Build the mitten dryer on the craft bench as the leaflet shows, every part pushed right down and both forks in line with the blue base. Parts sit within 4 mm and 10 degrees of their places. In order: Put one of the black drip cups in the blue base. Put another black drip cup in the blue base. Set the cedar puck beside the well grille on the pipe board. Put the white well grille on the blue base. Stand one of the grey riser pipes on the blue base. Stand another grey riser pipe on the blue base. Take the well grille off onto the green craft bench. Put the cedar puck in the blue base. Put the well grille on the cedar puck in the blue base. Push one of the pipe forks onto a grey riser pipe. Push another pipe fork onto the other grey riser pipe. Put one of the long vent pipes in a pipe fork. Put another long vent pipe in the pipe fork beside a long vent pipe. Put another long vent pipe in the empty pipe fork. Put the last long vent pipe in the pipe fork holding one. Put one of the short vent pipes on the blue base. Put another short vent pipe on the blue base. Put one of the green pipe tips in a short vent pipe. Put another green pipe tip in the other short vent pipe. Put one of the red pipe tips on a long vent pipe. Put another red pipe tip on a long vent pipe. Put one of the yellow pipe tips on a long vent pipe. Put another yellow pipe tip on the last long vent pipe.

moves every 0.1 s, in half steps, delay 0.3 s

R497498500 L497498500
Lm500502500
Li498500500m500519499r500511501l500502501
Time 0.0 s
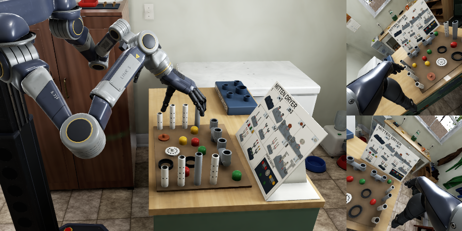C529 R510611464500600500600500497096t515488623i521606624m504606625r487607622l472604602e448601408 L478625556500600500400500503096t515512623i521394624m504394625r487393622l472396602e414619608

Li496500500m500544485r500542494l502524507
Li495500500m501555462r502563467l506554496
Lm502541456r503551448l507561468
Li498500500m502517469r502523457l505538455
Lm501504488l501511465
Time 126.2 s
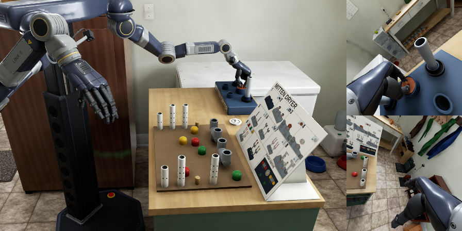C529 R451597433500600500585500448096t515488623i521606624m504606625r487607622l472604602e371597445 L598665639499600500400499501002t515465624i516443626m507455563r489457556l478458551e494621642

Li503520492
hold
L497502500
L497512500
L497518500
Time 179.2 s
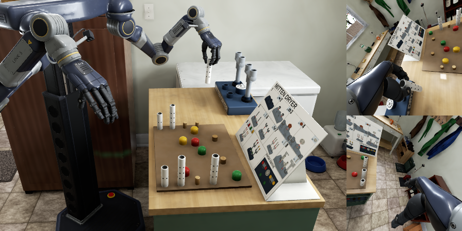C529 R451597433500600500585500448096t515488623i521606624m504606625r487607622l472604602e371597445 L549620607499600499426500567017t516471624i524440625m506438626r490457556l478458551e485624650

L537480560501462499500
L537480560501464499500e509474514
L538480559500464500500e510470515
L539480560500464500500
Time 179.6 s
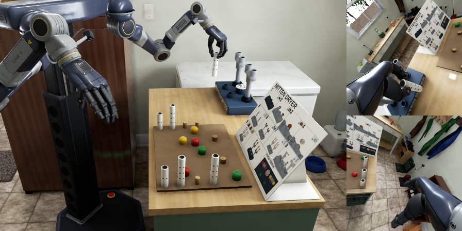C529 R451597433500600500585500448096t515488623i521606624m504606625r487607622l472604602e371597445 L557616619500600500412500547017t516471624i524440625m506438626r490457556l478458551e486621651

L540480563501462499500
L540480563501462499500
L541478564501464499500
L542478566501464499500
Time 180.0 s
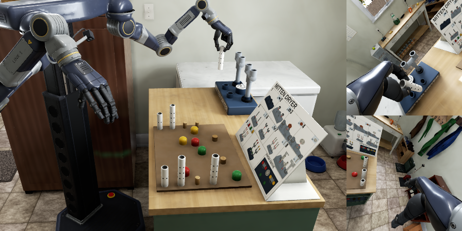C529 R451597433500600500585500448096t515488623i521606624m504606625r487607622l472604602e371597445 L567612634499600500401500517017t516471624i524440625m506438626r490457556l478458551e489613654

L545476568501462499500
L548476574500462500500t500487496m499509496e526446502
L551474577501464499500
L553474581501466499500
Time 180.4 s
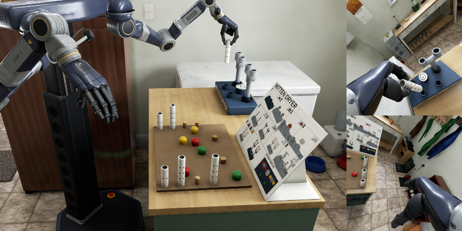C529 R451597433500600500585500448096t515488623i521606624m504606625r487607622l472604602e371597445 L577607648500600500401500488017t516471624i524440625m506438626r490457556l478458551e494605655

L551474580501468499500
L544478567501474499500
L532484550501482499500
L521494534501490499500
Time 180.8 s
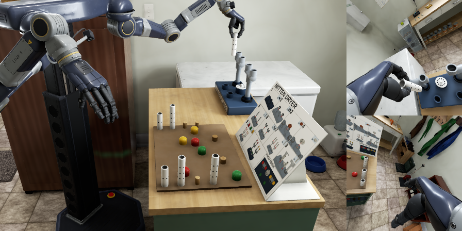C529 R451597433500600500585500448096t515488623i521606624m504606625r487607622l472604602e371597445 L589602665499600499407499462017t516471624i524440625m506438625r490457556l478458551e501591653

L510504518
L503508508501498499500
L500508503
L499504501501500499500
